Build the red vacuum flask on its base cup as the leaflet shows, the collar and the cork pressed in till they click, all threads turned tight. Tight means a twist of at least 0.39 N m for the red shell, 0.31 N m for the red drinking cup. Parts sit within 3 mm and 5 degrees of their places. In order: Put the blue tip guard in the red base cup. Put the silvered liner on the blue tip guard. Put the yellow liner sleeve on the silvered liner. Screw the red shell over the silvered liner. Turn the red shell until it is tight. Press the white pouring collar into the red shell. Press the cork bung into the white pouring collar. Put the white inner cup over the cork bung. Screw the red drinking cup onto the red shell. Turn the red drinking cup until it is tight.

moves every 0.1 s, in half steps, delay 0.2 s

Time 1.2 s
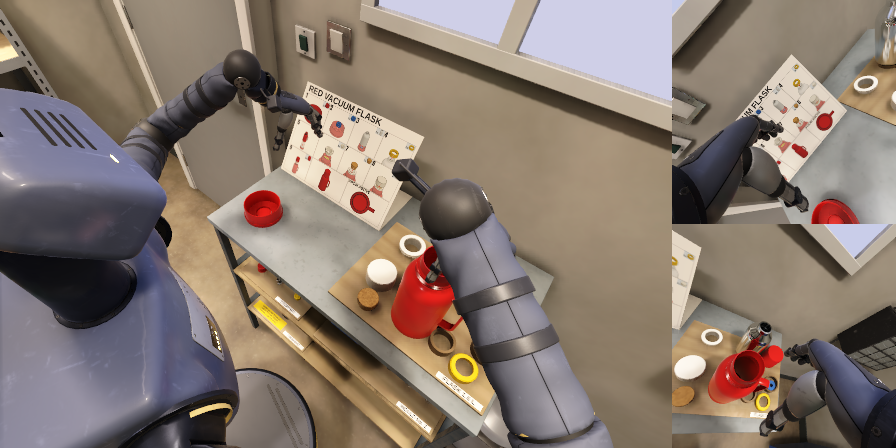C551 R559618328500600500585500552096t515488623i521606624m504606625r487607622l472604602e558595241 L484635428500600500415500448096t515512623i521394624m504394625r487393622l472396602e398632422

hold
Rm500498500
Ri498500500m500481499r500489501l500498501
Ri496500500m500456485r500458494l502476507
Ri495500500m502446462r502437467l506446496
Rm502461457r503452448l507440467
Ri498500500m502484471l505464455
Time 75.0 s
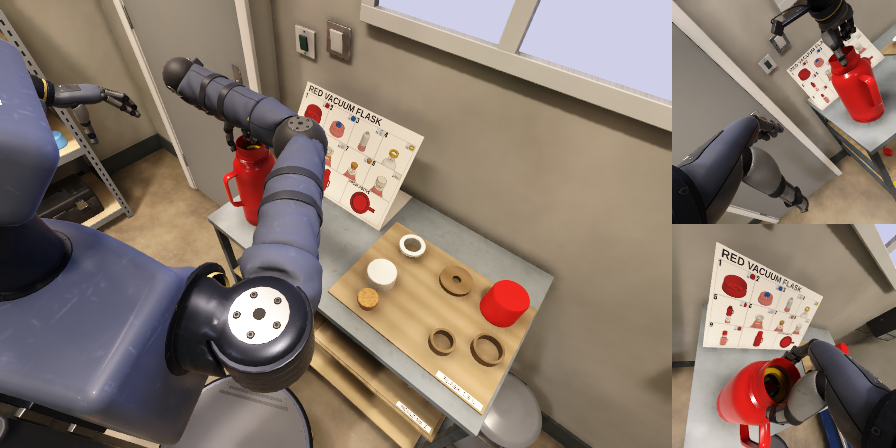C551 R454639427500600500597500525070t514505624i522592628m506589625r490542556l478541551e492595371 L371632432519597518428526435096t515512623i521394624m504394625r487393622l472396602e314633350

R499500502t500501500i500499500m500499500e497480500
R500500503t499499500i500501500m500501500e497482500
R500500503t499498500i500503500m500502500e498484499
R504496501t500497500i500504500m500503500e500488500
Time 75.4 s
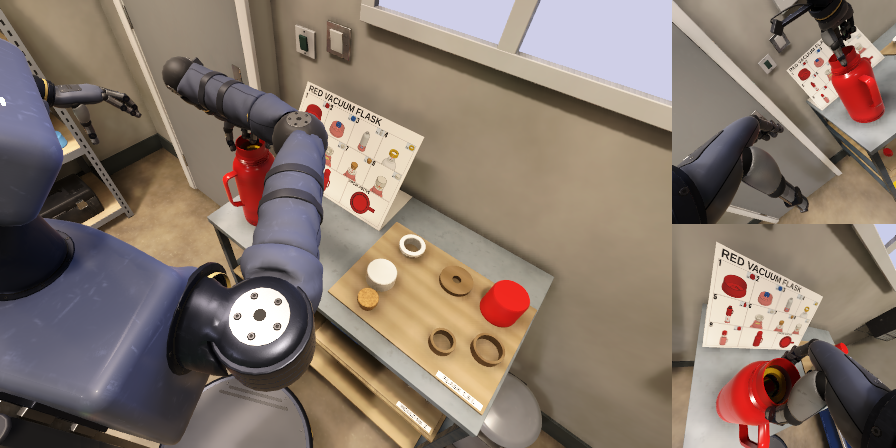C551 R454639427500600500597500524073t513503624i522592628m506590626r490542556l478541551e492592371 L371633433519597517428526435096t515512623i521394624m504394625r487393622l472396602e314633350

R506494499500492500500t501497500m500504500e511486498
R504496501500454500500t501498500i500499500e548478493
R503500500500414500500i500498500e582460484
R502500497500394500500t500499500i500498500m500501500r500500501
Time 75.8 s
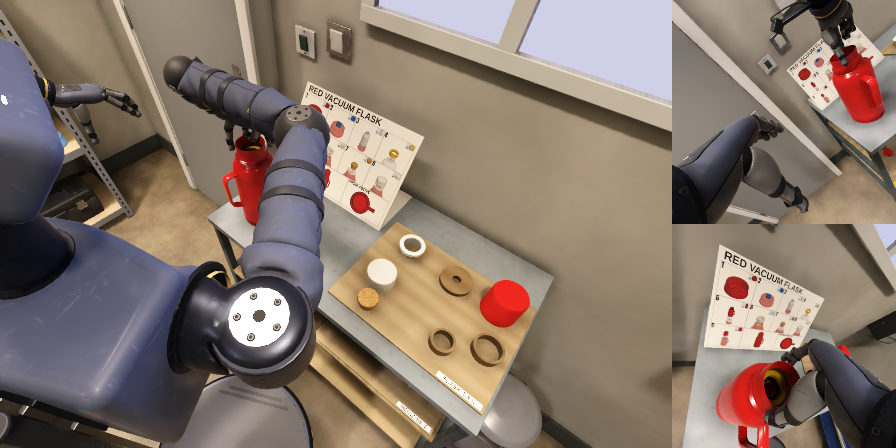C551 R455638428500600500593500538079t514499624i522593628m506594626r490542556l478541551e496588370 L371633433519597517428526435096t515512623i521394624m504394625r487393622l472396602e314633350

R502500497499388502500t500497500i501505498m500503500r500498503l500498502
R501498498499388502500t500497500i501504498
R498500499499388502500i501504497r500500502
R498500499500390500500i501504496l501500501e581516466
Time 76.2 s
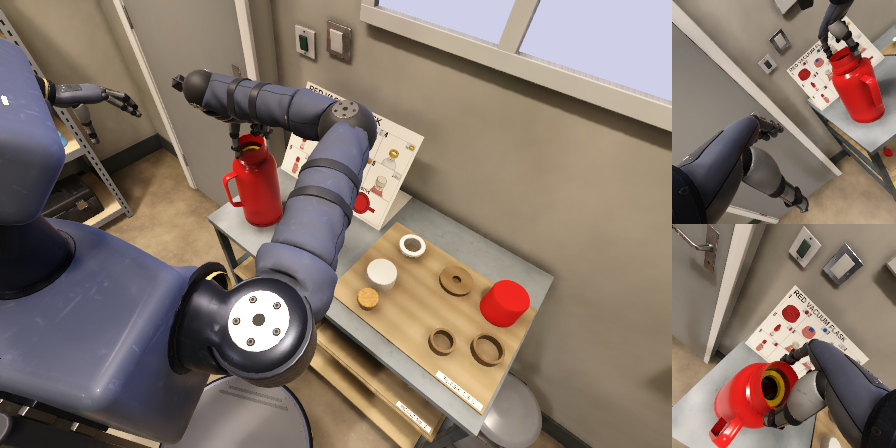C551 R455638427500600499537500593082t514496624i523591628m506597626r490541559l478540553e517585365 L371632433519597517428526435096t515512623i521394624m504394625r487393622l472396602e314633350

R500500500502394501500i501504497r500500502l501500502
R500500500500402503500t501500500i500504499r500498503
R502500501500410503500i500503500r500498503l500500504
R500500503500414503500r500499503
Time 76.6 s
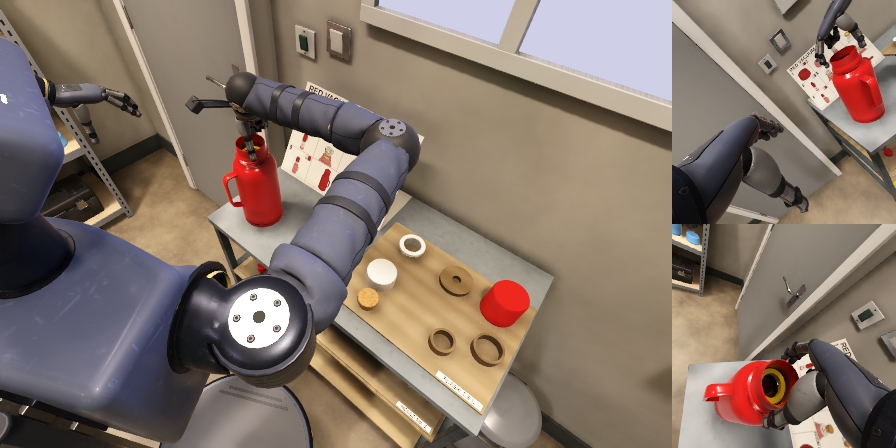C551 R455639427501600500469501595086t514495624i524595625m506597626r490541560l479539554e529587360 L371632433519597517428526435096t515512623i521394624m504394625r487393622l472396602e314633350

R500500503499416502500i500501500l500500503
R502500501499418502500r500500502e482528514
R500500500500414500500i500501500l500500502
R500500500500408500500r500501501e446518529
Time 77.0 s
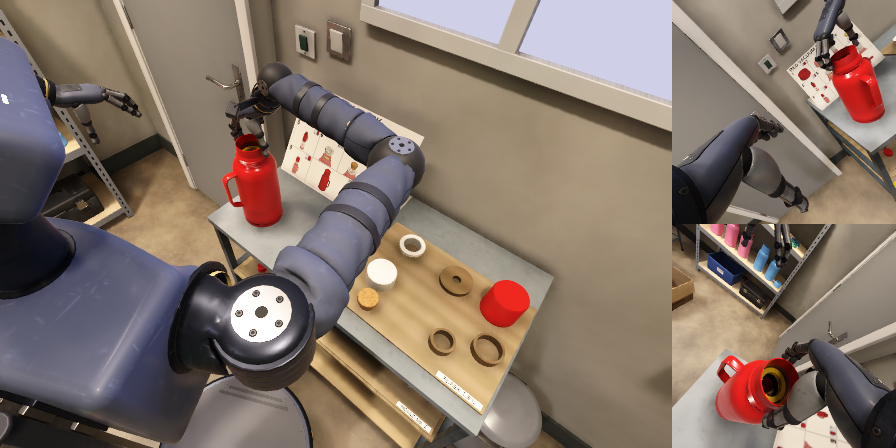C551 R455638427500600499414501552087t515495624i523597625m506597626r490539564l479539558e531596360 L371633433519597517428526435096t515512623i521394624m504394625r487393622l472396602e314633350

R500500500500404500500r500501501
R499500502500402500500
R497500500500408500500
R498500499500442500500
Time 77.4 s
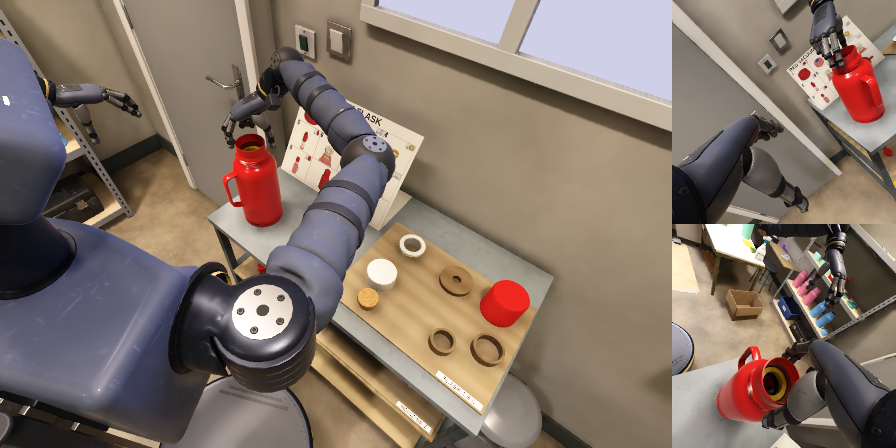C551 R455638427500600500400500494087t515495624i523598625m506597626r490540565l478539560e521598364 L371633433519597517428526435096t515512623i521394624m504394625r487393622l472396602e314633350

hold
hold
R504498498
R500500500500500500500t500505500i500495500m500496500
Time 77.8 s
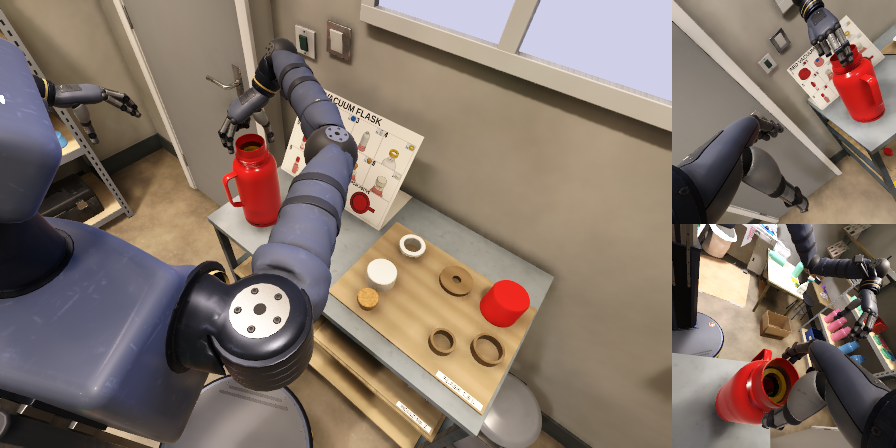C551 R455638427500600500408500460087t515495624i523598625m506597626r490540566l478539560e506598369 L371633433519597517428526435096t515512623i521394624m504394625r487393622l472396602e314633350

R499500502t500506500i500494500
Rt500505500i500494500m500496500
Rt500505500i500494500m500495500
Rt500505500i500499500m500495500
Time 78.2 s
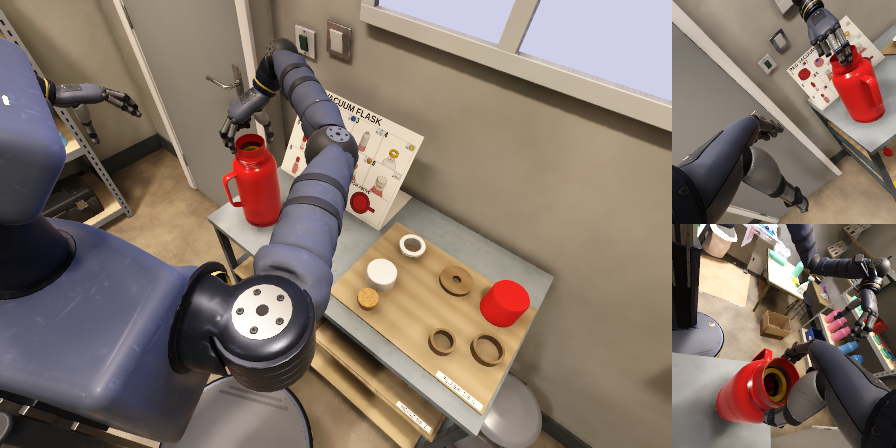C551 R455638428500600500408500460077t515501624i524592625m506593626r490540566l478539560e505598369 L371633433519597517428526435096t515512623i521394624m504394625r487393622l472396602e314633350

Rt500505500m500495500
Rt500501500m500500499
R500504500t500509500i500492500m500495499r500500499l501500499
R501510498t501519499i499487500m500490499r500500497l501500497
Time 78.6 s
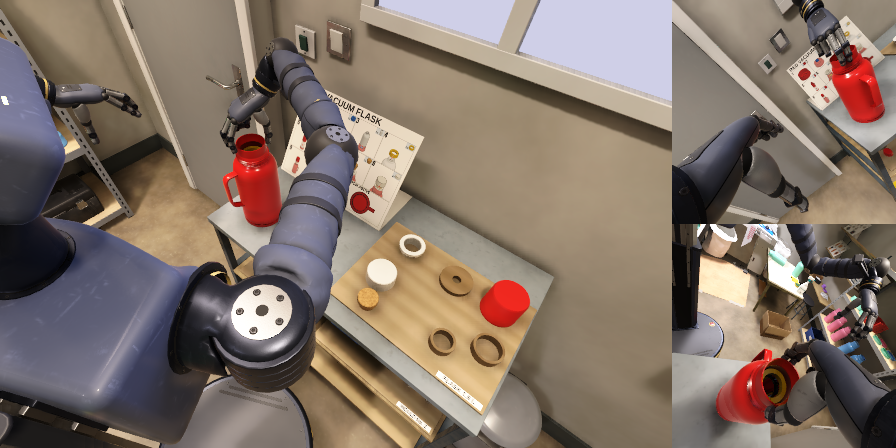C551 R455638427500600500408500460071t515505624i524592625m506591626r490540566l478539560e505598369 L371633433519597517428526435096t515512623i521394624m504394625r487393622l472396602e314633350

R503514500t501527498i499484500m500486499
R504514501t502526498r500500497l501500497
Rt502528497i499483500m500485499r500500497
R503514502498506499500l500500498
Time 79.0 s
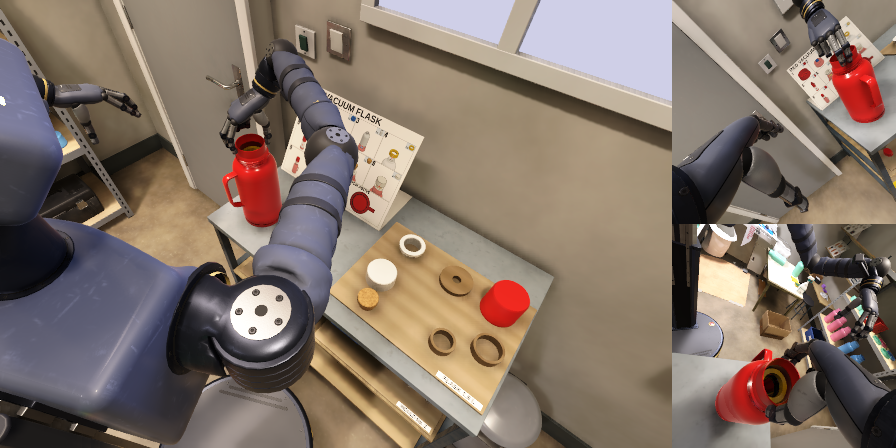C551 R455639427500600500408500460068t514506624i524590625m506589625r490540563l479539557e506598369 L371632433519597517428526435096t515512623i521394624m504394625r487393622l472396602e314633350

R503516502500540497500r500500497l500500498
R504516501501576498500
R506514502500594500500t503528497r500501497l500501498
R506514502499598502500
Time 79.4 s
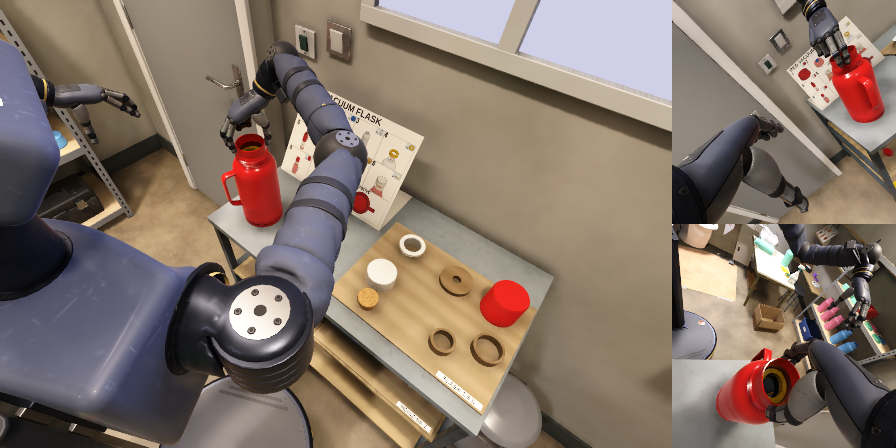C551 R454639427501600501401501487068t514506624i524589625m506589625r490540559l479539554e516600366 L371632433519597517428526435096t515512623i521394624m504394625r487393622l472396602e314633350

R503514502500598500500
R502514501500598500500m500486498r499501499l500501498
R502514501500598500500
R502514501497598500500
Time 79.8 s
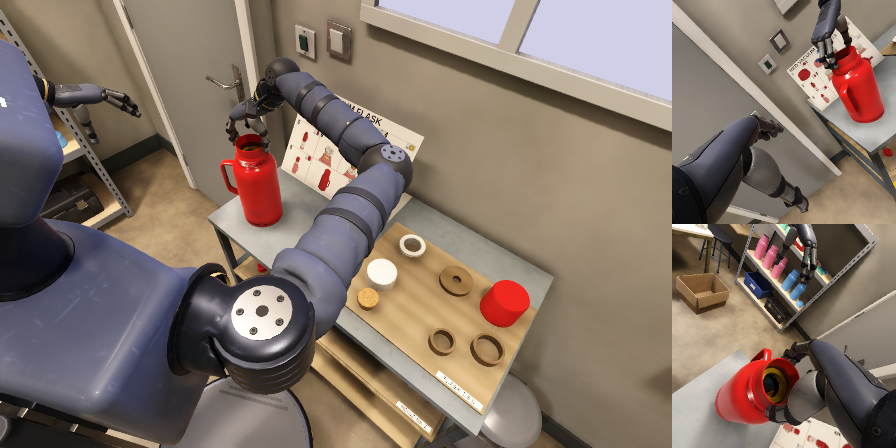C551 R455639427500600500417500555068t514506624i524589625m506588625r490541557l479541552e531598359 L371632432519597517428526435096t515512623i521394624m504394625r487393622l472396602e314633350

R502514501497598500500t504529497r500502499
R502514501500598500500
R500514503501600498500
R500514503498600499500
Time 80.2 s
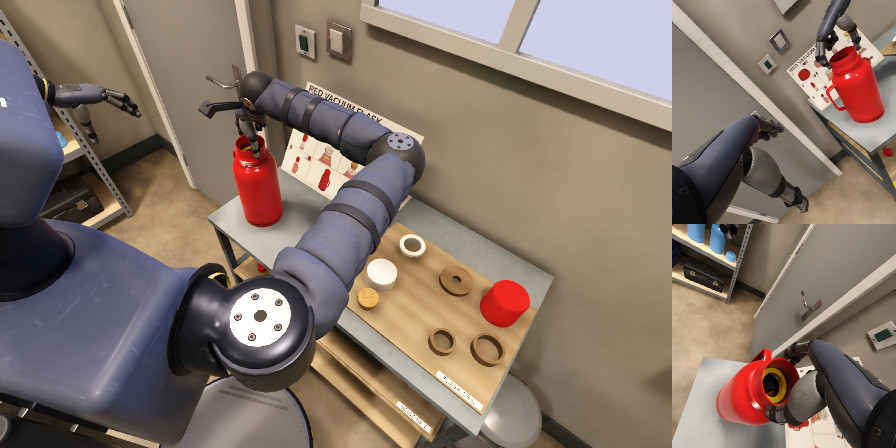C551 R455639427499600500473500596068t515506624i524588625m506588625r490543556l478541551e530592360 L371632433519597517428526435096t515512623i521394624m504394625r487393622l472396602e314633350

R500514503498598499500
R501512506500598497500
R501514506500600497500
R500514503498600499500
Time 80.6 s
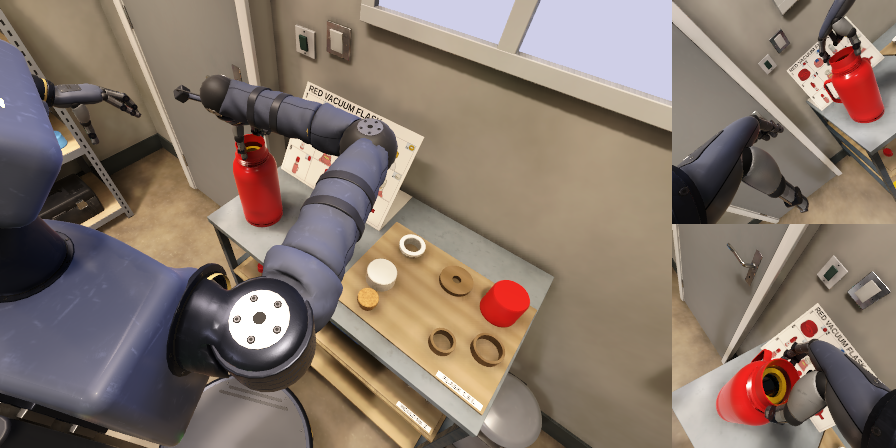C551 R455639427499600500543500590068t515505624i524588625m506588625r490543556l478541551e516590366 L371632432519597518428526435096t515512623i521394624m504394625r487393622l472396602e314633350

R500514503498598499500
R502514504500598497500
R500514503500574497500
R502514501498536499500
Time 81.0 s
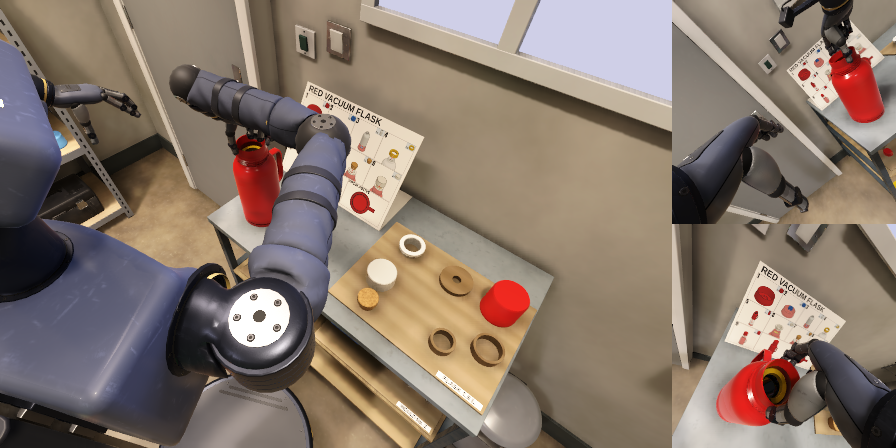C551 R455639427499600500592500539068t514505624i524588625m506588625r490543556l478541551e497593371 L371632432519597518428526435096t515512623i521394624m504394625r487393622l472396602e314633350

Rt507529497i498486500m500488499
hold
Rt506528497m500489499e501496498
R502510504t502514500i499493500m500495500
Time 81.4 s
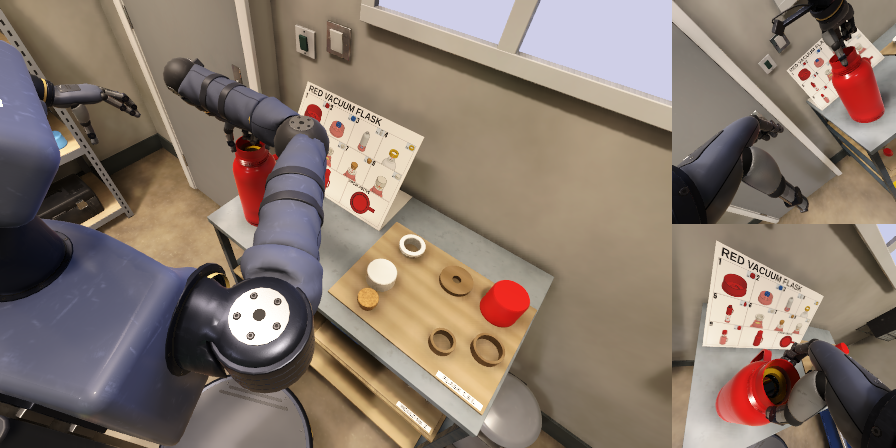C551 R455639427500600500597500525068t515505624i524588625m506588625r490543556l478541551e493594371 L371632432519597518428526435096t515512623i521394624m504394625r487393622l472396602e314633350

R500504503t498500500i501500500m500501500
R499500502500500500500t499499500i500502500m500502500e501490498
Rt499498500i500503500m500503500e501486498
Rt500497500i500504500m500504500
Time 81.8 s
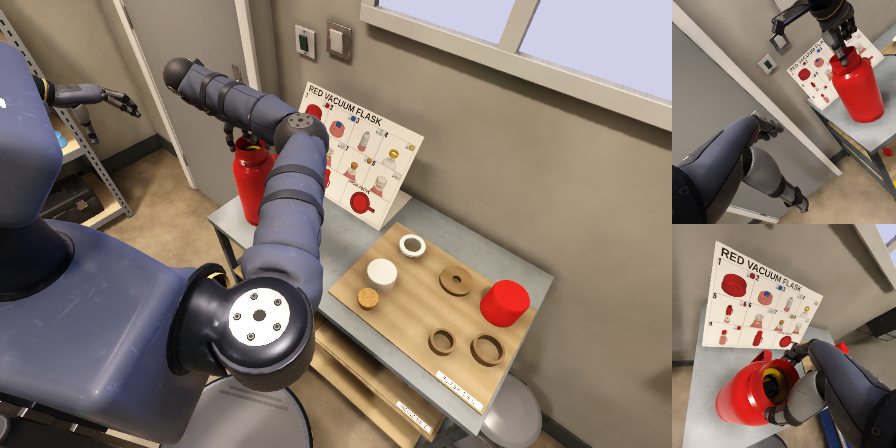C551 R454639427500600500597500525071t514503624i524589625m506589625r490543556l478541551e493593371 L371633433519597517428526435096t515512623i521394624m504394625r487393622l472396602e314633350

R500498500t501492500i500508500m500508500r500498502l500499501e498486499
R500498500500472500500m501507500r500499504l500499503e525480496
R500498503500428500500t501497500r500497505l501498506e563462490
R503500500500398500500r500499506e592460481
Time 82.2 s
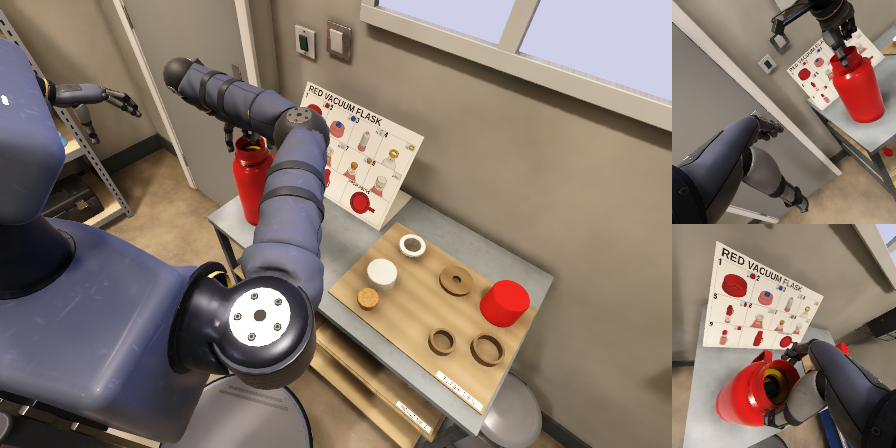C551 R454639427500600500596500527085t514496624i524596625m506596625r490542557l478541551e493590371 L371633433519597517428526435096t515512623i521394624m504394625r487393622l472396602e314633350

R504500495500390500500l500500503
R502500497499388502500r500501503l500500503
R500498500499388502500r500500502l500500502
R499500502500390500500r500500502
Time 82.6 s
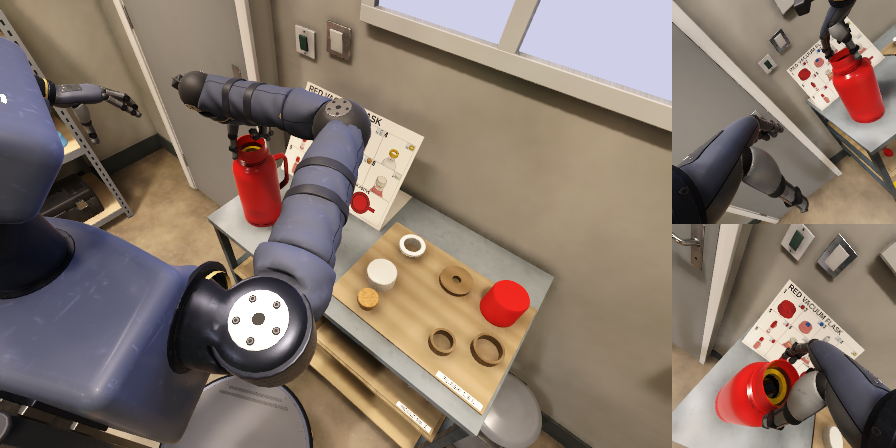C551 R455639427500600500553500584088t515495624i524598625m507598625r490540564l478539557e509584368 L371632433519597517428526435096t515512623i521394624m504394625r487393622l472396602e314633350

R498500499502392501500l500500501
R501500498500398503500
R502498501500408503500e538520479
R500498503500414503500
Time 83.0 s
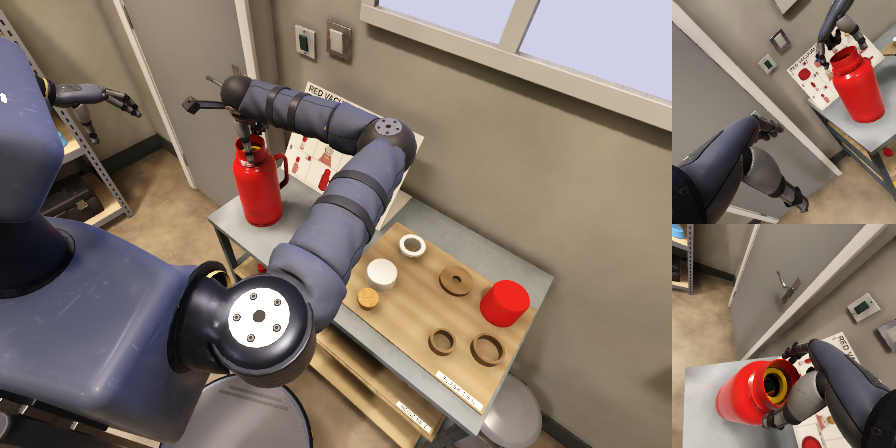C551 R454639427501600499467501595088t515495624i524598625m507598625r490541566l478539559e530589360 L371633433519597517428526435096t515512623i521394624m504394625r487393622l472396602e314633350

R499498502500418503500
R499500502499418502500
R500502500500416500500e475530516
R502500501500410500500
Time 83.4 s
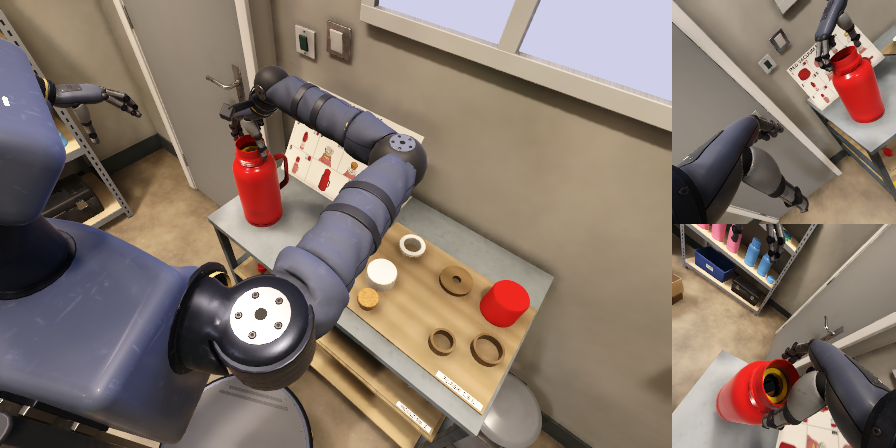C551 R454639427500600500423500564088t515495624i524598625m507598625r490541566l478539560e532593358 L371633433519597517428526435096t515512623i521394624m504394625r487393622l472396602e314633350

R500498500502406501500
R497500500500404500500e415510536
R499502502500402500500
R498500499500424500500
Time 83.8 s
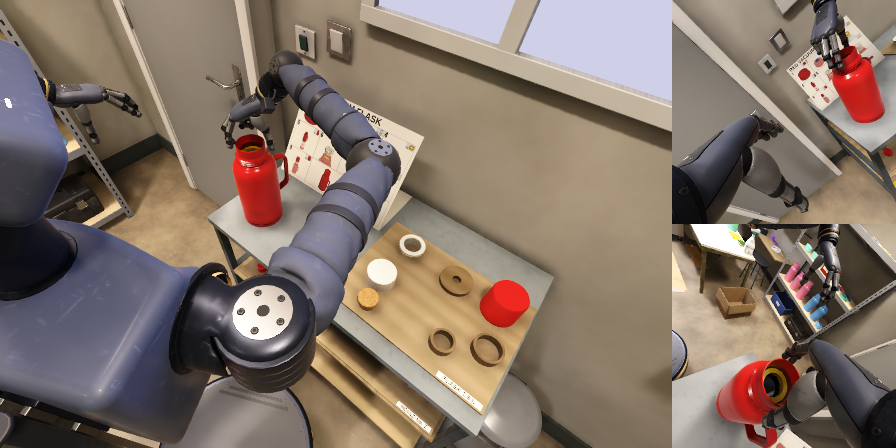C551 R455639427500600500400500494088t515495624i524598625m507598625r490541566l478539560e518600365 L371632433519597517428526435096t515512623i521394624m504394625r487393622l472396602e314633350

R500500497500462500500
hold
hold
R503500500
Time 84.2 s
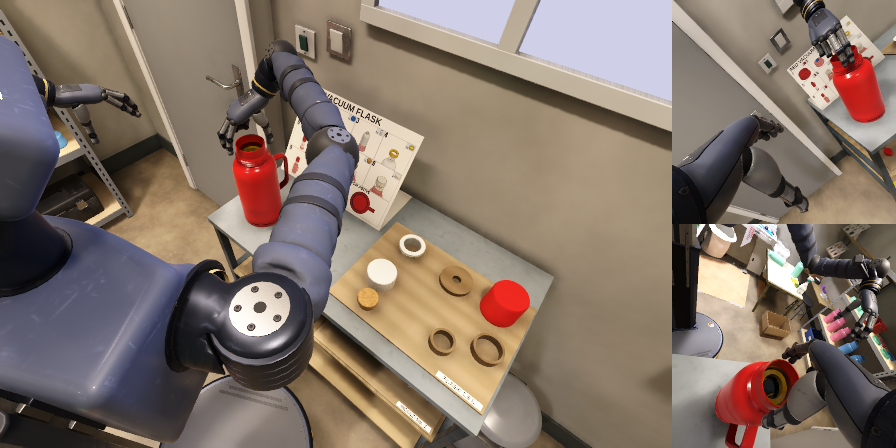C551 R454639427499600500408499460088t515495624i524598625m507598625r490541566l478539560e506598369 L370633433519597517428526435096t515512623i521394624m504394625r487393622l472396602e314632349

hold
hold
R497502500
hold
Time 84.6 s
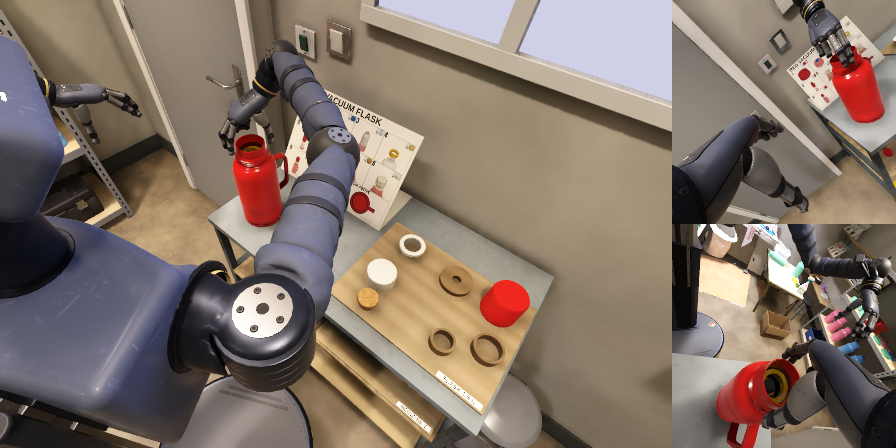C551 R455639427500600500408500460088t515495624i524598625m507598625r490541566l478539560e506598369 L371633433519597517428526435096t515512623i521394624m504394625r487393622l472396602e314632349

hold
hold
hold
Rt500505500i500496500m500496500
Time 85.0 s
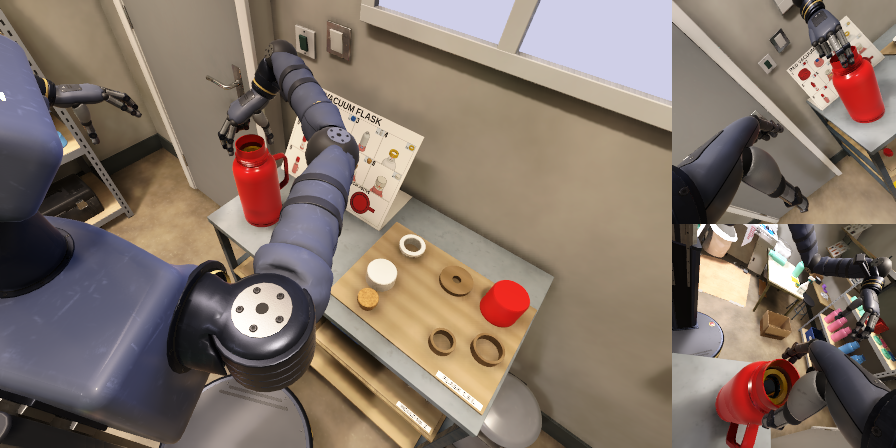C551 R454639427500600500408500460088t515495624i524598625m507598625r490541566l478539560e506598369 L371633433519597517428526435096t515512623i521394624m504394625r487393622l472396602e314632349

Ri500495500m500495500
Rt500505500i500495500m500495500
Rt500505500i500495500m500495500
Rt500505500i500495500m500495500
Rt500505500i500495500m500495500
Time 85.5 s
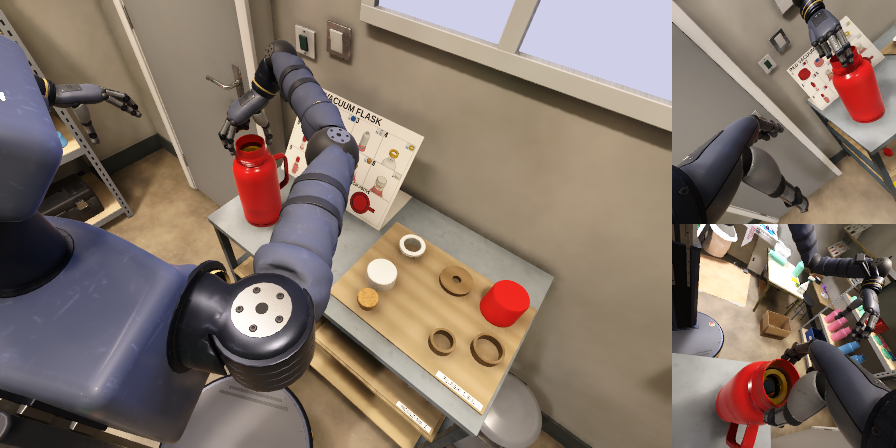C551 R454639427500600500408500460076t515501624i524592625m507593625r490541566l478539560e506598369 L371633433519597517428526435096t515512623i521394624m504394625r487393622l472396602e314632349

R500502500t500501500i500499500m500499500
R500508500t501516500i499493500m500493499r500500499l501500499
R500512500t502533497i499485500m499485498r500500497l501500497
R500516500t503544492i499478499m499480497
R500522500r500500497l501500497
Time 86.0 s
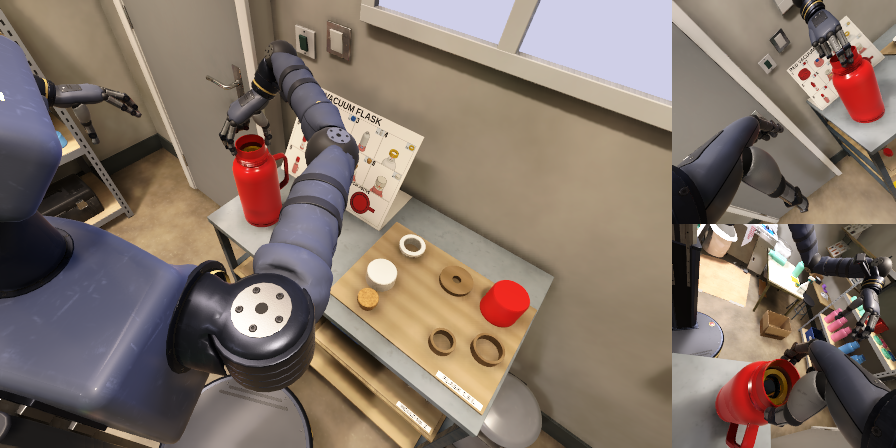C551 R454640427500600500408500460070t515504624i524589625m506589625r490541565l479539559e506599369 L371632433519597517428526435096t515512623i521394624m504394625r487393622l472396602e314632349

R500526500t503545490i498478498m500479496r500500497
R502528501l500500498
R500530503r500500497l500500498
R500532503498506499500
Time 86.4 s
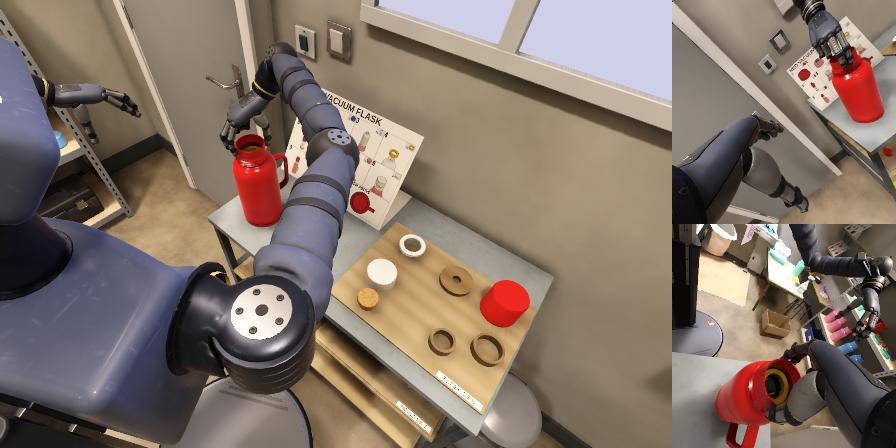C551 R454640427499600501408500460068t514505624i524588625m506588625r490540561l479539555e506599369 L371632432519597518428526435096t515512623i521394624m504394625r487393622l472396602e314632349

R500532503497540498500r500501497l500501498
R502534504497576498500
R503534502497592500500
R503534502497596500500r499501498l500501499
